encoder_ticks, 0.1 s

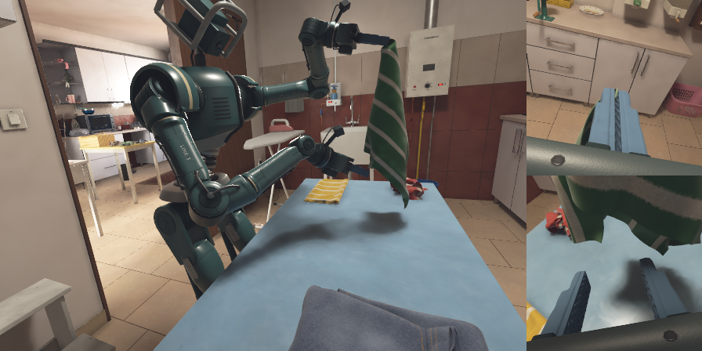R joints 35 20 -55 107 -163 49 -153, 517 55 962, 67 60 -44, 66 -75 -2, 50. L joints 93 27 -62 108 29 -93 62, 575 90 1320, 96 0 -26, 0 -100 -1, 2. Torso joints 433. Base. Camera 574 -764 1172, -40 88 -25, 91 40 -8
2447,2270,1422,3262,195,2608,309,50,3111,2353,1345,3280,2377,991,2759,2,433,0,0,2048

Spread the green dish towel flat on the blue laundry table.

2392,2221,1481,3242,190,2588,217,50,3110,2353,1345,3281,2376,990,2759,0,433,0,0,2048
